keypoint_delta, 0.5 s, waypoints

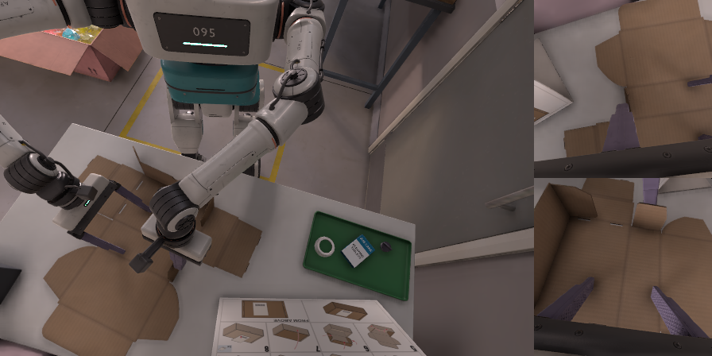R -270 729 158, 47 86 -20, -39 0 -92, 110. L -128 681 67, -10 97 -24, -92 0 40, 0. Base. Camera 1548, 11 91 40, 99 -12 0

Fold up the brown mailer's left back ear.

R502521502497501507496502498 L455539517500499501500499501 B500500500
